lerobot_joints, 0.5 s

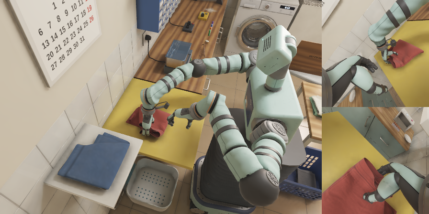R joints 101 6 -77 41 123 -85 0, 546 114 917, -8 -37 -93, 18 91 -37, 51, tips 13 8 104, 18 71 105, 4 71 105. L joints 123 93 -86 140 111 -85 95, 403 203 1103, 1 0 -100, -99 12 -1, 50, tips 13 -8 105, 18 -71 105, 4 -71 105. Torso joints 218. Base. Camera 410 744 1810, 9 -65 -75, -98 -19 4
{"right_j1.pos": 101.0, "right_j2.pos": 5.9, "right_j3.pos": -77.5, "right_j4.pos": 41.3, "right_j5.pos": 123.2, "right_j6.pos": -85.3, "right_j7.pos": 0.4, "right_grip.pos": 63, "right_thumb_x.pos": 12.9, "right_thumb_y.pos": 7.6, "right_thumb_z.pos": 104.2, "right_index_x.pos": 17.6, "right_index_y.pos": 71.0, "right_index_z.pos": 105.1, "right_middle_x.pos": 3.6, "right_middle_y.pos": 71.2, "right_middle_z.pos": 104.8, "left_j1.pos": 123.3, "left_j2.pos": 92.6, "left_j3.pos": -86.4, "left_j4.pos": 139.6, "left_j5.pos": 110.9, "left_j6.pos": -85.2, "left_j7.pos": 95.0, "left_grip.pos": 62, "left_thumb_x.pos": 12.8, "left_thumb_y.pos": -8.2, "left_thumb_z.pos": 105.0, "left_index_x.pos": 17.7, "left_index_y.pos": -70.9, "left_index_z.pos": 105.5, "left_middle_x.pos": 3.5, "left_middle_y.pos": -70.9, "left_middle_z.pos": 105.0, "t1.pos": 218.0, "forward.pos": 0.0, "left.pos": 0.0, "turn_left.pos": 0.0}

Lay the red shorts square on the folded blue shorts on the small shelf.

{"right_j1.pos": 98.9, "right_j2.pos": 6.9, "right_j3.pos": -74.9, "right_j4.pos": 43.6, "right_j5.pos": 120.2, "right_j6.pos": -77.4, "right_j7.pos": -2.8, "right_grip.pos": 63, "right_thumb_x.pos": 13.0, "right_thumb_y.pos": 7.8, "right_thumb_z.pos": 104.2, "right_index_x.pos": 17.5, "right_index_y.pos": 71.1, "right_index_z.pos": 104.7, "right_middle_x.pos": 3.9, "right_middle_y.pos": 72.0, "right_middle_z.pos": 105.4, "left_j1.pos": 123.3, "left_j2.pos": 92.6, "left_j3.pos": -86.4, "left_j4.pos": 139.6, "left_j5.pos": 110.9, "left_j6.pos": -85.3, "left_j7.pos": 95.0, "left_grip.pos": 62, "left_thumb_x.pos": 13.0, "left_thumb_y.pos": -7.6, "left_thumb_z.pos": 104.7, "left_index_x.pos": 17.7, "left_index_y.pos": -70.7, "left_index_z.pos": 105.6, "left_middle_x.pos": 3.7, "left_middle_y.pos": -70.2, "left_middle_z.pos": 105.1, "t1.pos": 218.0, "forward.pos": 0.0, "left.pos": 0.0, "turn_left.pos": 0.0}
